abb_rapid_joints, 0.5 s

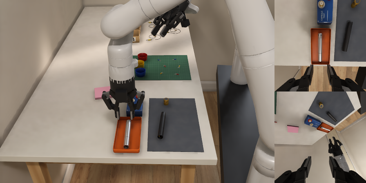R joints -59 44 -114 127 -111 -28 -51, 421 -76 291, 44 69 -58, -71 66 24, 46. L joints 22 25 13 97 -7 59 76, 496 230 137, 1 -1 -100, -99 -15 0, 36. Camera 294 931 730, 18 -80 -58, -98 -19 -4
T_ROB_R: MoveAbsJ [-58.5,44.2,-113.8,126.6,-111.4,-27.8,-51.3], vmax, fine, tool0;
T_ROB_R: g_MoveTo 46.2;
T_ROB_L: MoveAbsJ [21.7,24.6,13.3,96.6,-7.0,59.2,75.6], vmax, fine, tool0;
T_ROB_L: g_MoveTo 35.9;

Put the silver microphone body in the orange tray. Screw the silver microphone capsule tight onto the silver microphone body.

Stop;
